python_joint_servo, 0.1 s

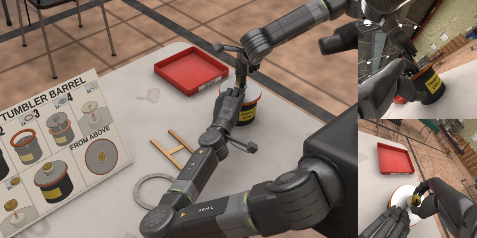R joints 134 23 -123 104 82 -82 120, 545 -138 144, 1 2 -100, 72 -69 -1, 27, tips 14 24 124, 24 66 125, 6 66 125, -10 41 61, -21 40 55. L joints 60 34 -73 109 -10 -9 65, 501 -82 85, 40 -69 -60, -29 53 -80, 60, tips 15 -9 125, 21 -84 125, 4 -85 125, -12 -85 122, -27 -87 109. Torso joints 164. Base. Camera -256 828 1062, 56 -50 -66, -66 -75 1
right.servo_j([2.332, 0.395, -2.142, 1.810, 1.437, -1.435, 2.102])
right.gripper.move(0.027)
right.move_thumb(0.014, 0.024, 0.124)
right.move_index(0.024, 0.066, 0.125)
right.move_middle(0.006, 0.066, 0.125)
right.move_ring(-0.010, 0.041, 0.061)
right.move_little(-0.021, 0.040, 0.055)
left.servo_j([1.049, 0.593, -1.267, 1.907, -0.176, -0.165, 1.139])
left.gripper.move(0.060)
left.move_thumb(0.015, -0.009, 0.125)
left.move_index(0.021, -0.084, 0.125)
left.move_middle(0.004, -0.085, 0.125)
left.move_ring(-0.012, -0.085, 0.122)
left.move_little(-0.027, -0.087, 0.109)
torso.move(0.164)
base.move(0.000, 0.000, 0.000)

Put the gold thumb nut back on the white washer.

right.servo_j([2.279, 0.240, -2.141, 1.562, 1.679, -1.675, 2.428])
right.gripper.move(0.012)
right.move_thumb(0.016, 0.039, 0.121)
right.move_index(0.023, 0.059, 0.123)
right.move_middle(0.006, 0.060, 0.123)
right.move_ring(-0.010, 0.042, 0.058)
right.move_little(-0.021, 0.041, 0.053)
left.servo_j([1.075, 0.590, -1.319, 1.885, -0.152, -0.183, 1.142])
left.gripper.move(0.045)
left.move_index(0.021, -0.073, 0.125)
left.move_middle(0.005, -0.061, 0.121)
left.move_ring(-0.012, -0.085, 0.121)
